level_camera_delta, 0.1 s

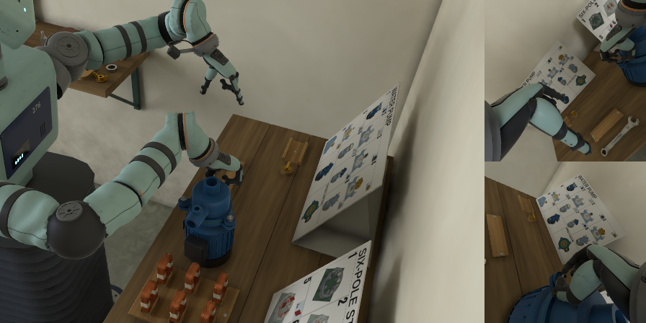R 21 777 778, 0 100 0, 98 0 20, 4, tips 16 24 91, 16 47 92, 6 36 63. L 3 670 978, 0 100 0, -93 0 36, 60, tips 13 11 103, 12 -89 104, 5 -36 62. Base. Camera 938, 5 67 74, 100 -8 0

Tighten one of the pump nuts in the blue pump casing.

R499500499500500500496t499504498i500496498m500500498 L499500499500500500499t499500500i500500500m500499500 B500500500
